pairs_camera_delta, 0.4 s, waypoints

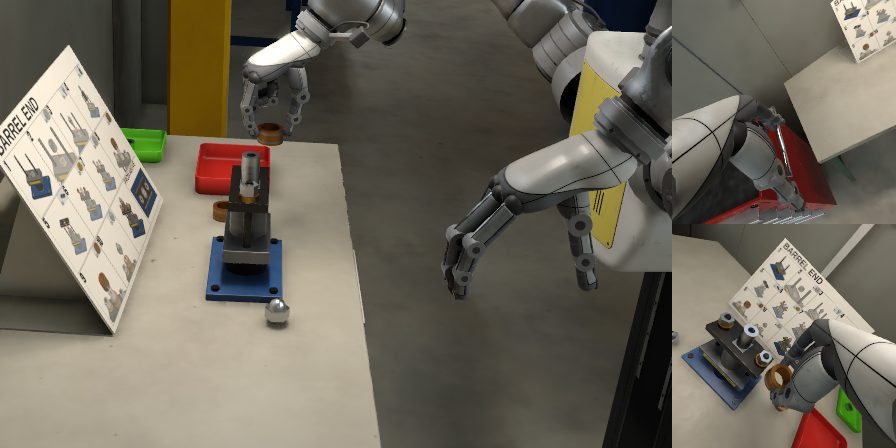R -99 -145 1514, -9 89 45, -95 6 -31, 20, tips 14 25 134, 17 74 135, 7 48 68, -11 47 60. L 168 45 912, -8 89 44, 99 1 15, 104, tips 9 10 133, 25 -112 135, 7 -113 135, -11 -113 131. Base. Camera 750, 8 -89 -44

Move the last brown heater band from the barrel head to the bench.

R: position x=+7 y=+69 z=+106 rotation rx=+1.3 ry=-15.4 rz=-7.9 grip=-15 thumb thumb_x=+1 thumb_y=+12 thumb_z=-2 index index_x=+1 index_y=-12 index_z=-3 middle middle_x=+0 middle_y=-1 middle_z=+0 ring ring_x=+0 ring_y=-1 ring_z=+0 | L: position x=+0 y=+1 z=-1 rotation rx=+0.0 ry=+0.0 rz=-0.1 | base forward=+0 left=+0 turn_left=+0.0
